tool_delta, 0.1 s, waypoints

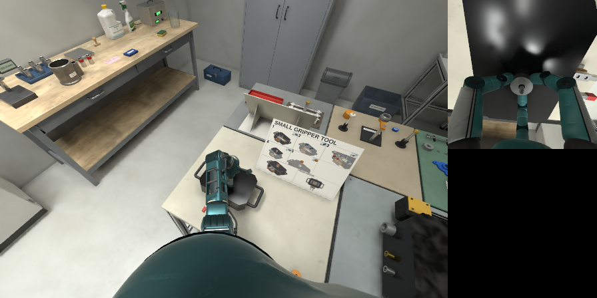R 23 812 448, 0 100 1, -76 0 -65, 34, tips 0 -26 150, 21 12 149, -22 13 150. Base. Head -12 52. Camera 913, 0 79 62, 100 0 0

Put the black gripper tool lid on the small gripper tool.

R505496482500500500508t500494503i505503503m498501502 B499500500 E499501
